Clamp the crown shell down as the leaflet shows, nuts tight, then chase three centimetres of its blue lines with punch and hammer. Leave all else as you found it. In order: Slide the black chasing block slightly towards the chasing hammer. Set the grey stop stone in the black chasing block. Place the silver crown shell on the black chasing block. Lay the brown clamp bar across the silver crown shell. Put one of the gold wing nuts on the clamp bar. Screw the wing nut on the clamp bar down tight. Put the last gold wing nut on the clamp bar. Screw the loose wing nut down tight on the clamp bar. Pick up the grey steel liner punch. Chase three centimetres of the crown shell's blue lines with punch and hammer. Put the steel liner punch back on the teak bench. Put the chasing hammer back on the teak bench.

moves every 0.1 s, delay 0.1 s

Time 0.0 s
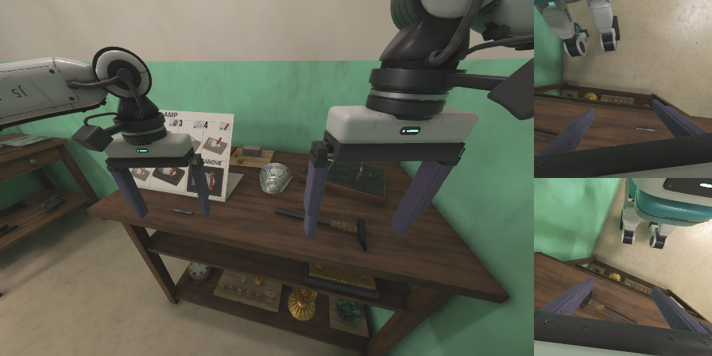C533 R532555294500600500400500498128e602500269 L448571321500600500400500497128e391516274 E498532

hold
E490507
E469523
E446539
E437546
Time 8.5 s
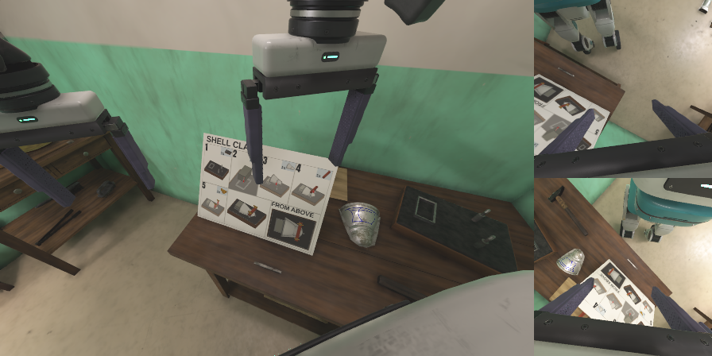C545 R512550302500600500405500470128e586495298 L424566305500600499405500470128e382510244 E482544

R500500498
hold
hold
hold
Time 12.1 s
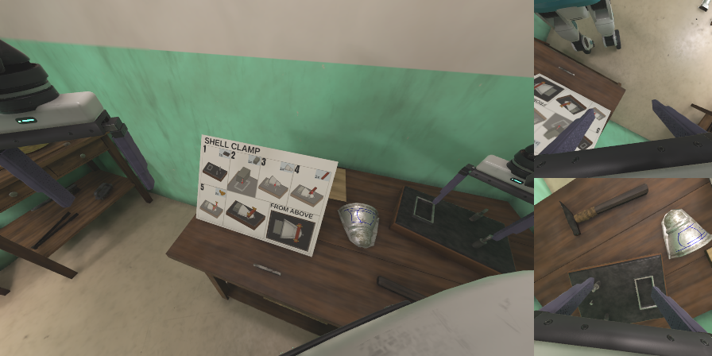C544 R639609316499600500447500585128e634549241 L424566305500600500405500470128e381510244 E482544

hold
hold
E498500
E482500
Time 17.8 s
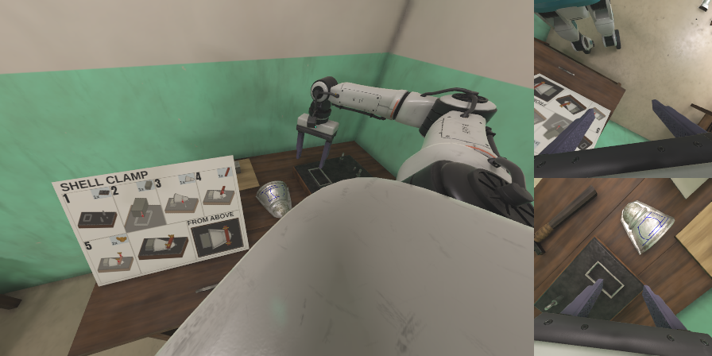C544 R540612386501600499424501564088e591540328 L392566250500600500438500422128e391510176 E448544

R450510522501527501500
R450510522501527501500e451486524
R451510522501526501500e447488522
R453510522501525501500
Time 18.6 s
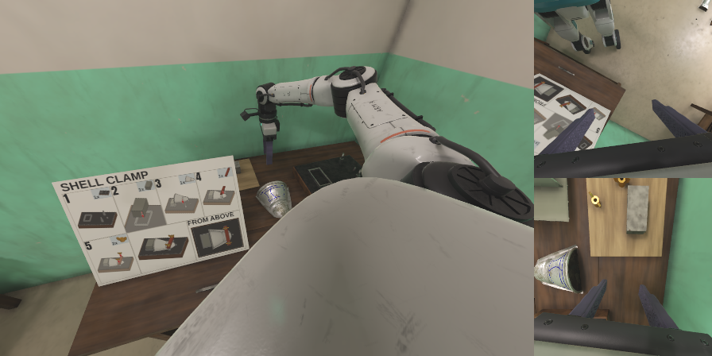C544 R500621403501600499489501599071e547534347 L392566250500600500438500422128e392510176 E448544

R495501503
hold
hold
B500500501
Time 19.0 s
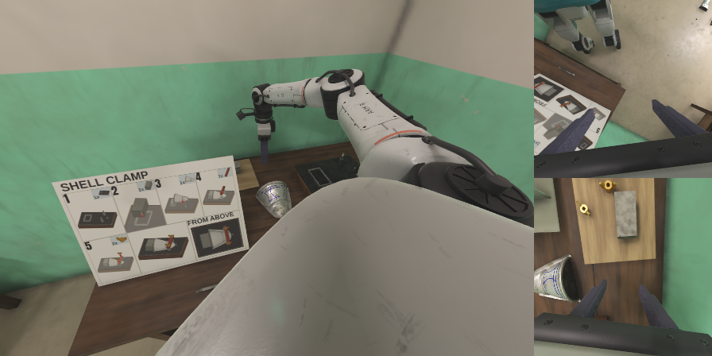C544 R497622405500600500494500600071e542535348 L392566250500600500438500422128e391510176 E448544

B500500511
B500500528
R498499499 L499500499 B500500544
B500500553
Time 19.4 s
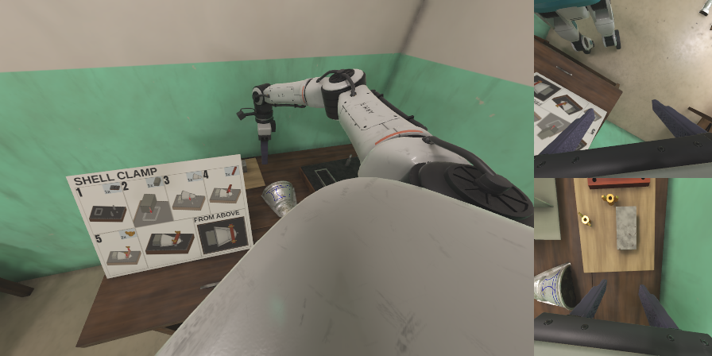C544 R497622405500600500494500600071e544535347 L392566250500600500438500422128e391510178 E448544

B500500553
R500500500 L500500499 B500500544
L501500500 B500500528
R501501501
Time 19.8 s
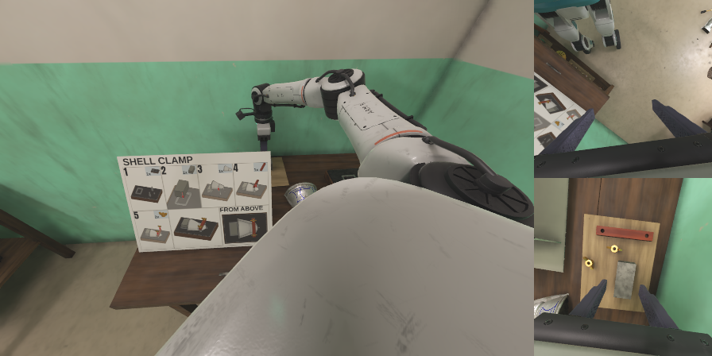C544 R497622405500600500494500600071e543535347 L392566250500600500438500422128e391511177 E448544

R503501501 L501500502
hold
hold
hold
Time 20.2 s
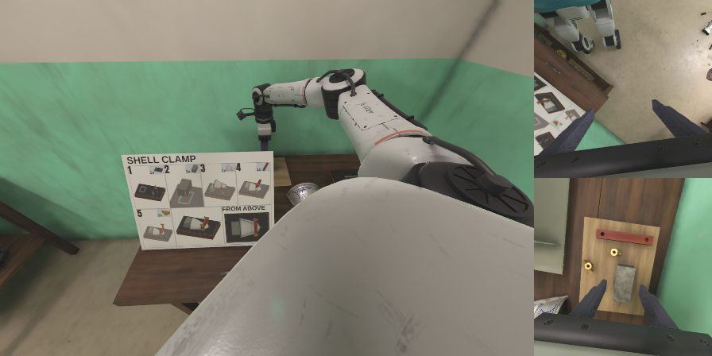C544 R497622405500600500494500600071e542535347 L392566250500600500437500422128e391511176 E448544

R501507501
R502515501
R501519501
R500519501500501500500
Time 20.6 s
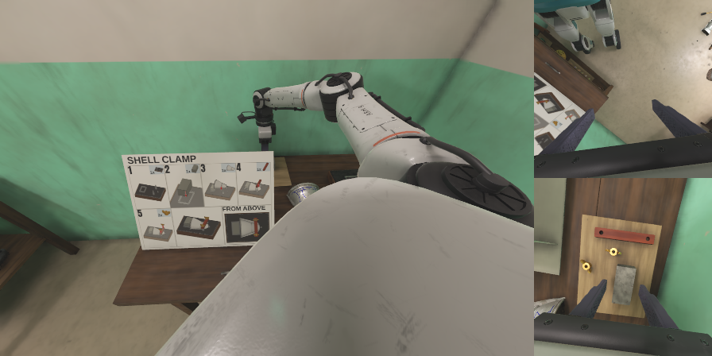C544 R498626405500600500494500600071e541537348 L392566250500600500438500422128e391511176 E448544

R501515501 L500500500
R501511500
R500506500
hold
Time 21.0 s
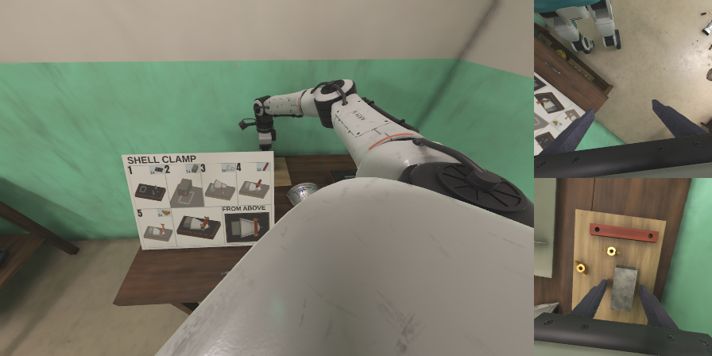C544 R498632405500600500495500600071e539540348 L392566250500600500438500422128e391511176 E448544

hold
R500500500500500500460
R500500500500500500460
R500500500500500500460
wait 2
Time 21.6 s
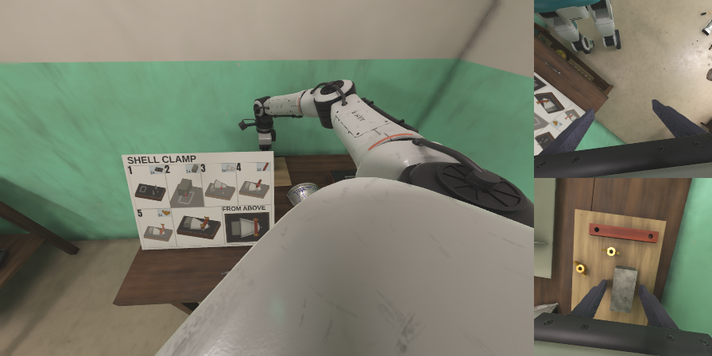C544 R498632405500600500495500600061e539540348 L392566250500600500438500422128e391511176 E448544

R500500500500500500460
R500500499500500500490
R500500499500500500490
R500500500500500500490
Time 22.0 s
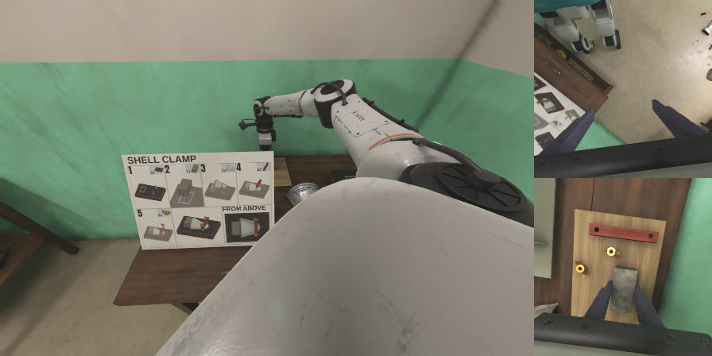C544 R498632405500600500495500600044e540540347 L392566250500600500438500422128e391511176 E448544

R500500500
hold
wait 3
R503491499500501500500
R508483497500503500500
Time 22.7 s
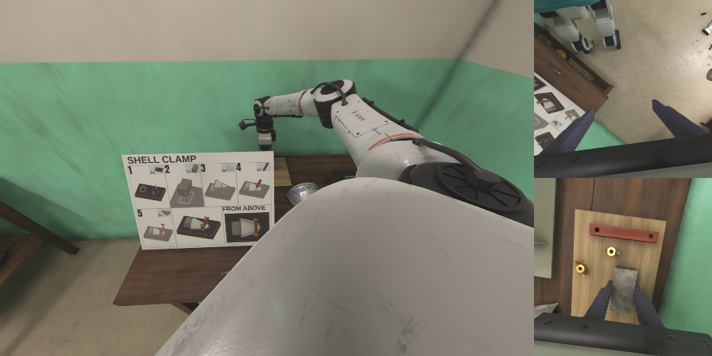C544 R498632405500600500495500600044e540540347 L392566250500600500438500422128e391511176 E448544

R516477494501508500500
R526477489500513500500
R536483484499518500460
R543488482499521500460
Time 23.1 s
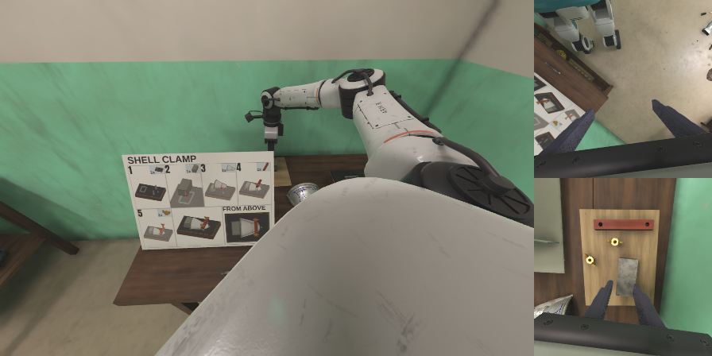C544 R507623401500600501510499599045e551535347 L392566250500600500438500422128e391511176 E448544

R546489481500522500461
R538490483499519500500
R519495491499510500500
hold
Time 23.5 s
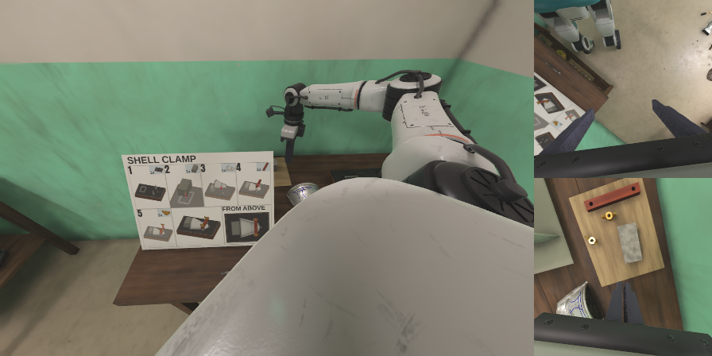C544 R524618394500600501539500592000e573535340 L392566250500600500438500422128e391511176 E448544

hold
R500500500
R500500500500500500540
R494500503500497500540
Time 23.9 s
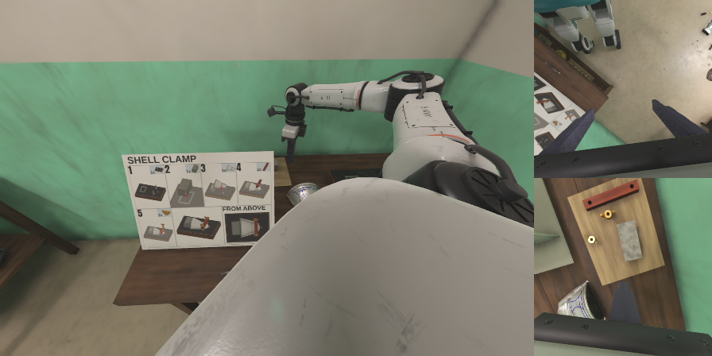C544 R524618394500600500539500592000e574535340 L392566250500600500438500422128e391511176 E448544

R484501506500493500540
R475502510500489500540
R468502514500485500540
R465503515500484500540
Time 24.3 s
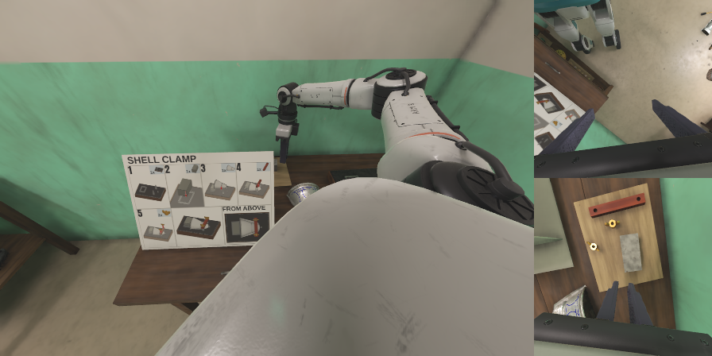C544 R516619397500600500527500596032e568534342 L392566250500600500438500422128e391511176 E448544

R466504514500484500532
R472505512500487500500
R480506509501491500500
R489505505501494500500
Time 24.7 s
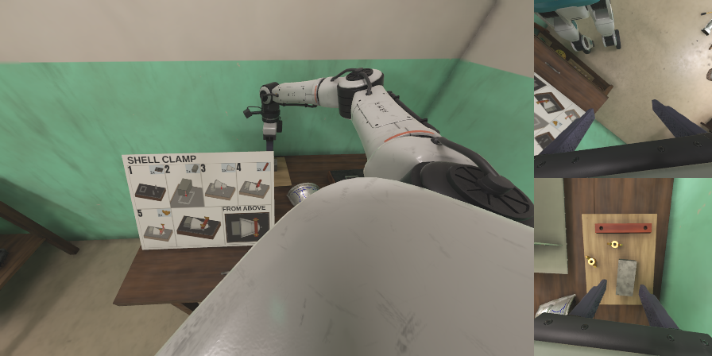C544 R503621403500600499505501600072e550535347 L392566250500600500438500422128e392511176 E448544

R496502502
R499500501
hold
hold
R500504500
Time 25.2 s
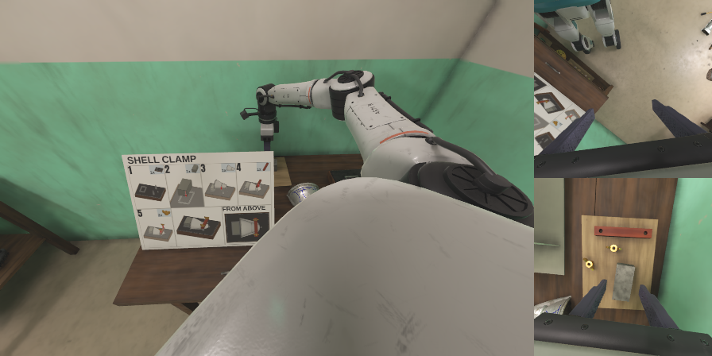C544 R501622404500600500502500600072e546536347 L392566250500600500438500422128e391511176 E448544

R500511500
R500517500
R500520500
R500518500
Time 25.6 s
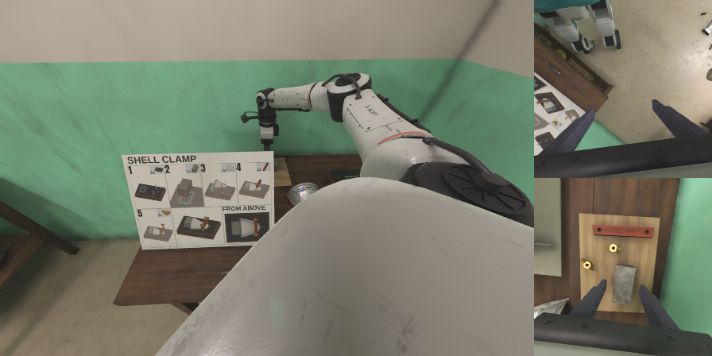C544 R501626404500600500502500600072e545538347 L392566250500600500438500422128e391511176 E448544

R500513501
R500507500
R500503500
hold
